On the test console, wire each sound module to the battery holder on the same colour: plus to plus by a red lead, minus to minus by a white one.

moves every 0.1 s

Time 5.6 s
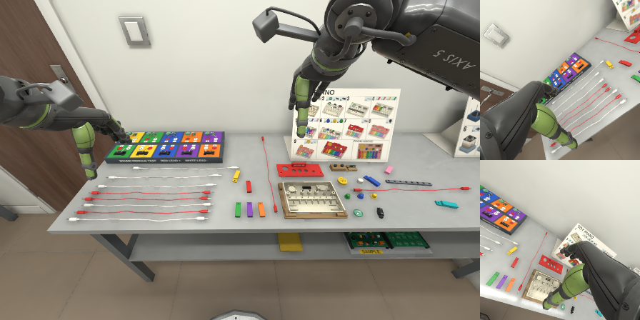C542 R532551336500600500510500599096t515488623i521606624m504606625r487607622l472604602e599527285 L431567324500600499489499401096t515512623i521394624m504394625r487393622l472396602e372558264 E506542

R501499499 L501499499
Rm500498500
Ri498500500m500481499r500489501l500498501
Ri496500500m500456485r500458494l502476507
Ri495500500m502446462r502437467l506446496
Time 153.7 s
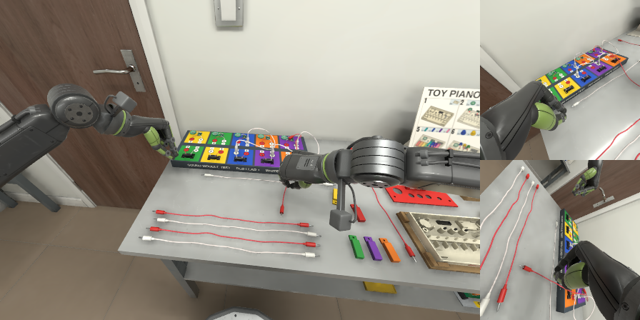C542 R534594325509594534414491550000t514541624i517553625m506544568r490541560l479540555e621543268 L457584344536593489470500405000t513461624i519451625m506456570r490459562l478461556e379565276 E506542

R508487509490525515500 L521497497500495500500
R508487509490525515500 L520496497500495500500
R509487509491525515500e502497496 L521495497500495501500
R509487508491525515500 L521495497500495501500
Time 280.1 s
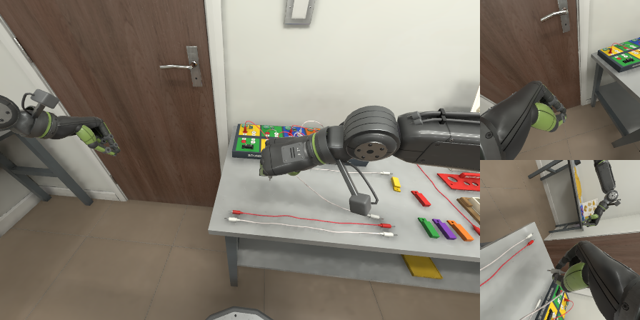C542 R520582324493584554400498491000t516536624i516558625m507545564r490542558l478541552e616533272 L413584348538593499497501400000t514461623i518450625m506456568r490459561l479460555e369555253 E506542

hold
hold
R503500524 L508499498500502500500
R507502548 L517499497500504500500
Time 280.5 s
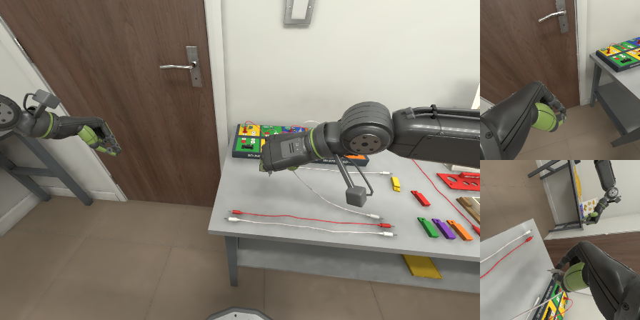C542 R520582331493584554400498491000t516536624i516558625m507545564r490542558l478541552e615534274 L415584348538593499495501400000t514461623i518450625m506456568r490459561l479460555e369555253 E506542

R509503559 L521499498500505500500
R509502559t502507498i501493498r500501499e483513522 L521499498500505500500
R509502558t502509497i501491497l500500499e480512523 L520499497500505500500
R508501557t501510497i501490497m500500499 L521499497500505501500
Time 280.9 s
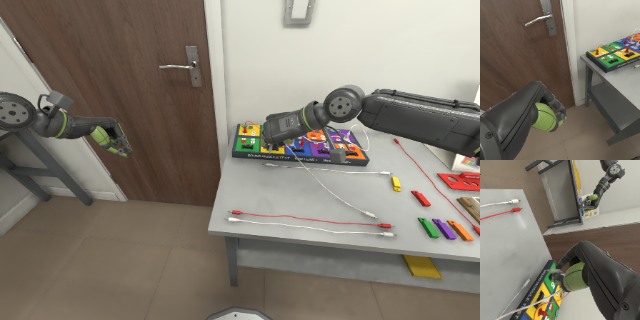C542 R524584356493584554400498491000t517537624i516558625m507545564r490543557l478541552e608540283 L423584347538593496487500401000t514461623i518450625m506456568r490459561l479460555e370554255 E506542

R508502557t501512496i502488496r500500499 L521499497500505501500
R509502557501501499500t501513496i502487496 L521499497500505500500
R509502555t501513495i502486495 L520499497500504500500
R508503551e459511523 L519499496500504500500
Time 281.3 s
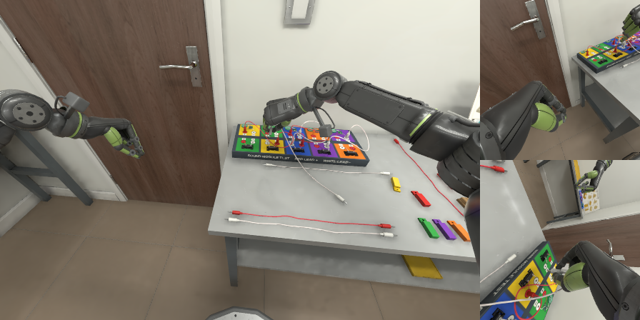C542 R527586380494584554400498491000t517537624i516558625m507545563r490543556l478541551e594548294 L432585346536593493481500402000t514461623i518450625m506456568r490459561l479460555e371554259 E506542

R506511540e462512519 L519498496500505500500
R504519527501501500500e471515513 L520498496500505500500
R504526514e484514507 L520498497500505500500
R503527505t501511496i502488495e494514503 L520499497500505500500
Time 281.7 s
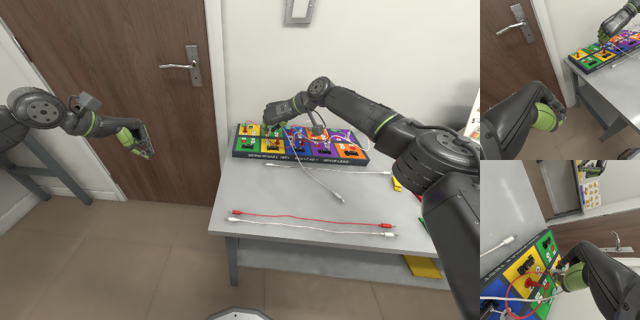C542 R528594391494584554400498492000t516537623i516558625m507545563r490543556l478541551e582553300 L440584344536593490473500404000t514461623i518450625m506456568r490459561l479460555e372553262 E506542

R502517500t501510497i502489496 L514498497t500497499
R500506499t500505498i501494498r500501499
Rt500505499i501495499r500501500 L501499499
Rm500500501r500500501
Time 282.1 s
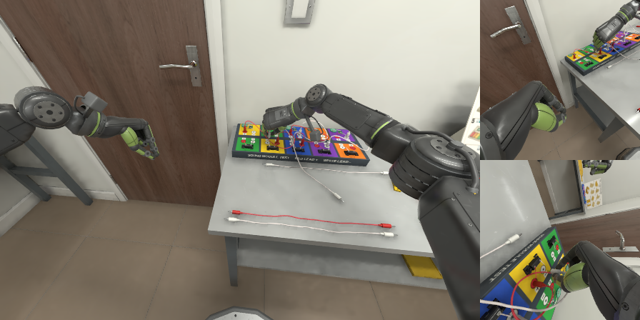C542 R528598391494584554400498492000t516536624i516558625m507545563r490543556l478541551e582556300 L442584344536593490472500404000t514462623i518450625m506456568r490459561l479460555e373553264 E506542

Rl501500501
hold
Rt500506498i501493498
R501498498
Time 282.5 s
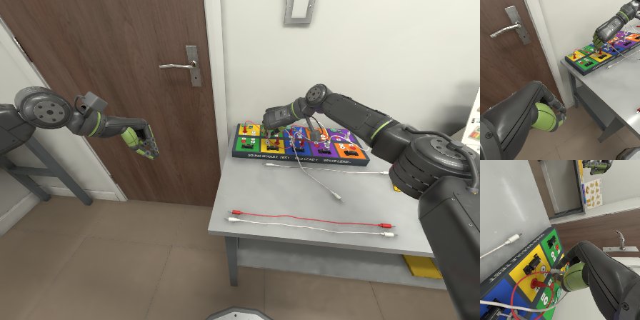C542 R528598391494584554400498492000t516536624i516558625m507545564r490543557l478541552e582556300 L442584344536593489472500404000t514462623i518450625m506456568r490459561l479460555e373553264 E506542

hold
hold
Lt500496499
hold
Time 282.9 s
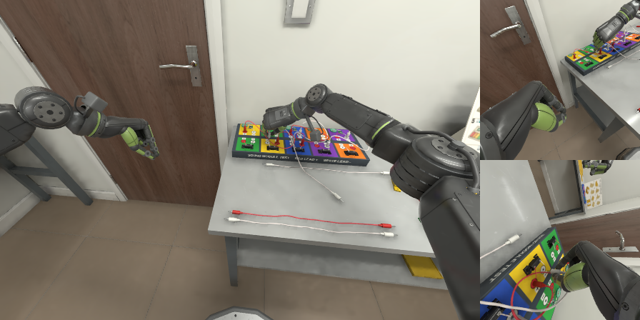C542 R528597391494584554400498492000t516536624i516558625m507545564r490543557l478541552e582555300 L442584344536593489472500404000t514462623i518450625m506456568r490459561l479460555e373553264 E506542

R500501499500500501500
R498505499502500503500
R498507499503500504500
R502506499
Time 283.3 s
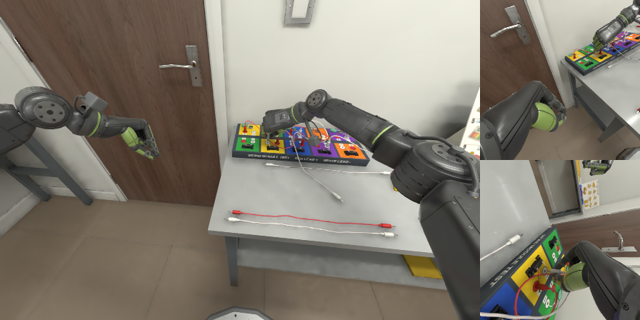C542 R527600391491582556400494492000t516536624i516558625m507545564r490543557l478541552e584558300 L442584344536593489472500404000t514461623i518450625m506456568r490459561l479460555e373553264 E506542

R504503501
R506501502
R507500503
R509499504
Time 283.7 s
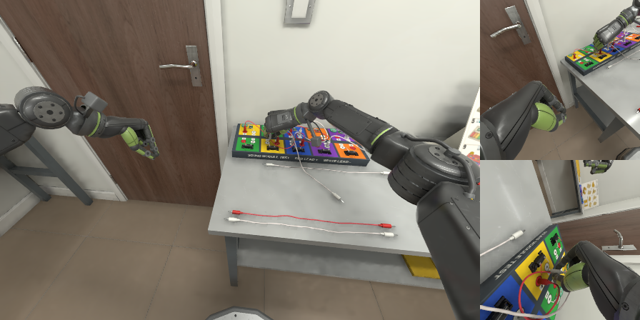C542 R530601393491582556400494492000t516536624i516558626m507545564r490543557l478541552e583559300 L442584344536593489472500404000t514461623i518450625m506456568r490459561l479460555e373553264 E506542

R506498502 Li501498500
R501497498 Li501498500
R496496496 Li500498500
R493496494 Li500498500
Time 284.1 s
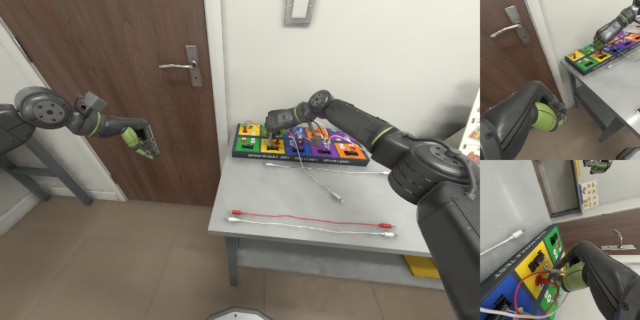C542 R529600392491582556400494492000t516536624i516558626m507545564r490543557l478541552e583559300 L442584344536593489472500404000t514461623i519450625m506456568r490459561l479460555e373553264 E506542

R493497494 Li500498500
R496498496 Li500498500
Li500498500
Li500498500
Li500498500
Li500498500
R500501499499500501500 Li500498500
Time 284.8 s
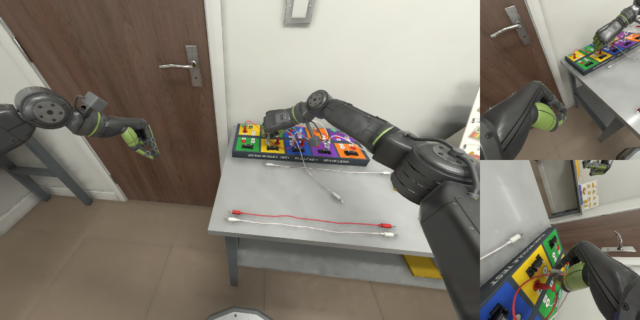C542 R528600391491582556400494492000t516536624i516558626m507545564r490543557l478541552e584559299 L442584344536593489472500404000t514461623i519450625m506456568r490459561l479460555e373553264 E506542

R500502499 Li500499500
R500502500499500500500
hold
R501500499 Li500498500
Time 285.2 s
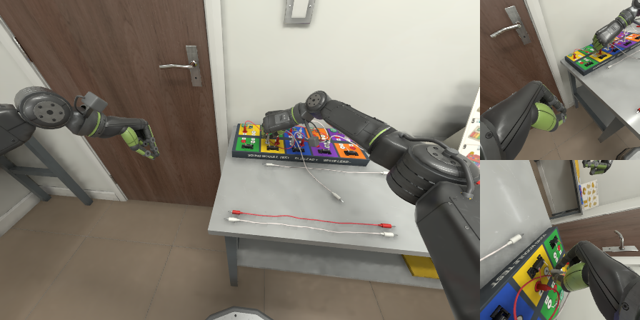C542 R527601391491583555401494492000t516536624i516558626m507545564r490543557l478541552e582559300 L442584344536593489472500404000t514461623i519451625m506456568r490459561l479460555e373553264 E506542

R501501498 Li500498500
R501502499 Li500498500
R501501499 Li500498500
Li500498500
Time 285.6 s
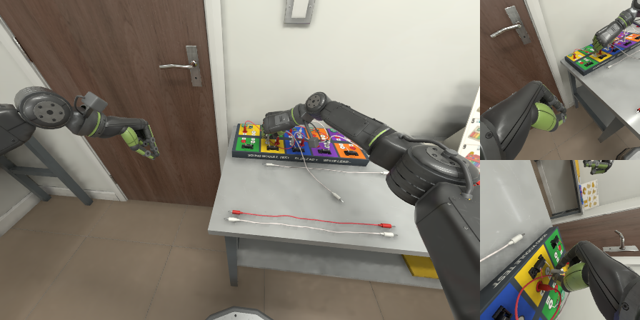C542 R527602391490583555401494492000t516537624i516558626m507545564r490543557l478541552e583560300 L442584344536593490472500404000t514461623i519451625m506456568r490459561l479460555e373553264 E506542

Li500498500
Li500498500
Li500498500
R501500499500501499500t501509498i501490497 Li500498500
R500500499500504496500t501511497i502488496 Li500498500
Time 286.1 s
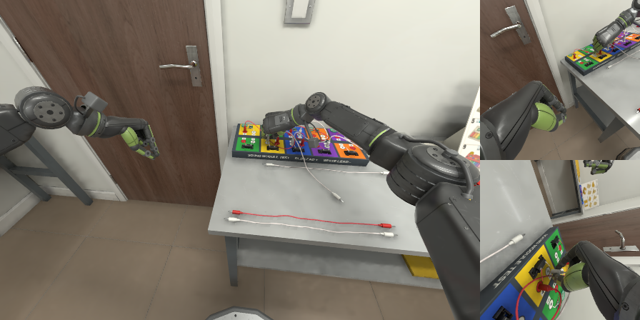C542 R527602391491583555400494493000t515537624i516558626m507545564r490543557l478541552e583560300 L442584344536593489472500404000t514461623i519451625m506456568r490459561l479460555e373553264 E506542

R500500498501508495500t501513496i502486495r500500499l500500499 Li500498500
R500501498501511497500m500500499 Li500498500
R501501499500513499500t501512496i502487495e506488498 Li500498500e500501500
R501502499500513500500t502514495i503484494 Li500498500
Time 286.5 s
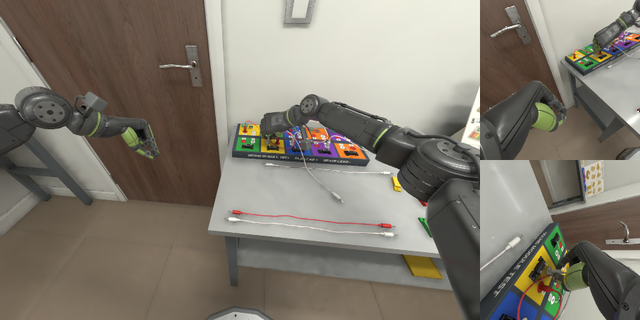C542 R527602391503583556400499508000t515537624i516558625m507545563r490543556l478541551e585555299 L442584344536593490472500404000t514461623i519451625m506456568r490459561l479460555e373553264 E506542

R501502499500511500500t502517493i503482492 Li500498500
R501502499500507500500t503520492i504480491 Li500498500
Rt503522491i504477490 Li500498500
Rt503524489i503475488 Li500498500
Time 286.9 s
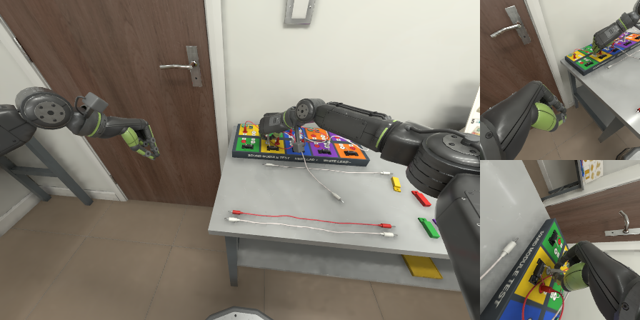C542 R527602391509583555402499518000t516538624i521557625m507545563r490543556l478541551e586552299 L442584344536593489472500404000t514461623i519451625m506456568r490459561l479460555e373553264 E506542

Ri500475488 Li500498500
Rt505524489 Li500498500
R503502499500498500500 Li500498500
R503502499500497500500 Li500498500
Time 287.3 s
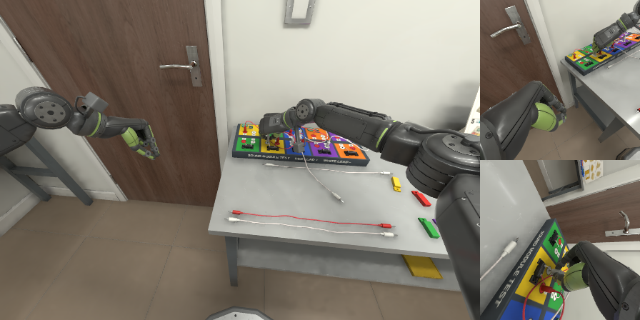C542 R527603391509583555402498517000t515538624i517557625m507545563r490543556l478541551e586553299 L442584344536593489472500404000t514461623i519451625m506456568r490459561l479460555e373553264 E506542

R503503499499497500500 Li500498500
R503503499499497499500 Li500498500
Li500498500
Li500498500
